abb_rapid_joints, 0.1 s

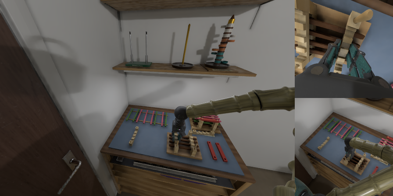R joints 126 53 39 126 -85 -62 80, 585 -269 79, 0 -1 -100, 31 95 0, 29. Torso joints 671. Base. Camera 140 -11 694, 86 -9 -51, -11 -99 0
MoveAbsJ [125.7,53.3,39.0,126.2,-85.0,-61.7,80.3], vmax, fine, tool0;
g_MoveTo 28.7;
Set_torso [670.9];
Set_base [0.0,0.0,0.0];

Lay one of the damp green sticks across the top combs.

MoveAbsJ [126.7,53.5,39.1,126.4,-84.1,-62.4,79.8], vmax, fine, tool0;
